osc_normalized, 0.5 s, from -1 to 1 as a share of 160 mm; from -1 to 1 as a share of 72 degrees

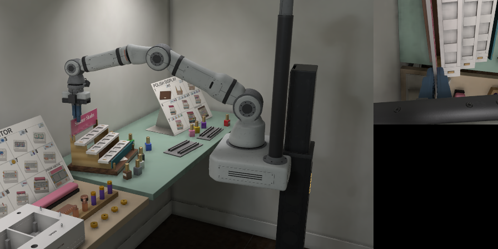R 782 102 215, -1 8 -100, -100 -8 0, 4. Camera -242 1734 807, 29 -90 -31, -95 -31 1

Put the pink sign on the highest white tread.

[0.003, 0.000, -0.034, 0.000, 0.000, 0.000, 1.00]
